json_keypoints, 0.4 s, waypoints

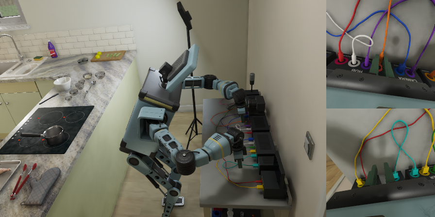R 532 -341 92, 13 0 -99, 0 100 0, 20. L 593 125 59, 13 0 -99, 1 100 0, 11. Base. Camera 410 -1521 1239, -18 83 -53, 98 13 -13
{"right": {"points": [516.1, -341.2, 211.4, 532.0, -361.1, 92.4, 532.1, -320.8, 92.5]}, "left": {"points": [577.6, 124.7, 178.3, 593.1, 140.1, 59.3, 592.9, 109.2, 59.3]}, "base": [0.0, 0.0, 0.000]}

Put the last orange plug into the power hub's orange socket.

{"right": {"points": [515.8, -341.3, 211.4, 531.7, -361.2, 92.5, 531.8, -320.9, 92.6]}, "left": {"points": [584.2, 124.6, 168.1, 600.6, 135.1, 49.3, 600.5, 115.1, 49.2]}, "base": [0.3, 0.0, -0.001]}
